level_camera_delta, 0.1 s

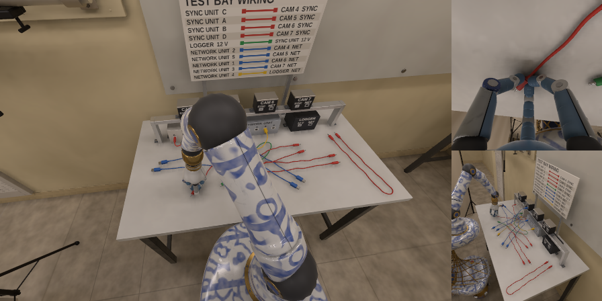R -128 709 382, -7 99 -10, 94 3 -34, 5, tips 0 -13 146, 7 7 144, -5 8 144. Base. Head -8 50. Camera 1524, 0 77 64, 100 0 0

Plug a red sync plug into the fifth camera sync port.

R501477499500499500499t500520489i484488488m515486488 B500500500
